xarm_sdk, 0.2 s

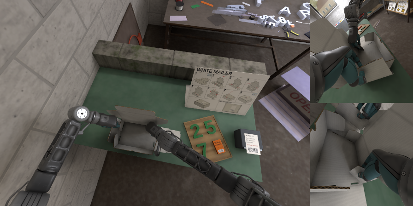R 403 -3 903, 19 -5 -98, 72 69 11, 0, tips 14 40 123, 17 52 126, 7 45 63, -10 43 55. L 425 216 979, 1 -1 -100, 9 100 -1, 6, tips 16 -28 108, 19 -53 108, 7 -45 63, -10 -43 56. Base. Head -5 66. Camera 220 -6 1737, 41 -4 -91, -9 -100 0
right.set_servo_cartesian([402.8, -3.0, 902.9, 173.7, 9.5, 132.8])
right.set_gripper_position(0)
right.move_thumb(13.7, 40.4, 123.4)
right.move_index(16.5, 51.7, 125.5)
right.move_middle(6.6, 45.1, 63.0)
right.move_ring(-10.3, 42.8, 54.7)
left.set_servo_cartesian([425.2, 216.1, 978.7, -179.2, 0.4, 174.9])
left.set_gripper_position(49)
left.move_thumb(16.1, -28.2, 107.8)
left.move_index(19.2, -52.5, 108.2)
left.move_middle(6.8, -44.9, 63.2)
left.move_ring(-9.9, -43.0, 56.0)
base.move(0.0, 0.0, 0.0)
head.move(-5.1, 66.0)

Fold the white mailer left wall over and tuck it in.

right.set_servo_cartesian([398.4, -3.7, 888.9, 175.1, 8.8, 133.0])
right.move_thumb(19.2, 68.5, 109.9)
right.move_index(22.9, 21.4, 108.8)
right.move_middle(6.6, 45.1, 62.9)
right.move_ring(-10.2, 43.2, 55.4)
left.set_servo_cartesian([430.2, 239.9, 975.7, -179.2, 0.3, 175.0])
left.set_gripper_position(307)
left.move_thumb(14.5, -8.6, 108.2)
left.move_index(16.6, -74.4, 107.6)
left.move_middle(6.8, -44.8, 69.6)
left.move_ring(-9.9, -40.3, 62.9)
base.move(0.1, 0.1, 0.0)
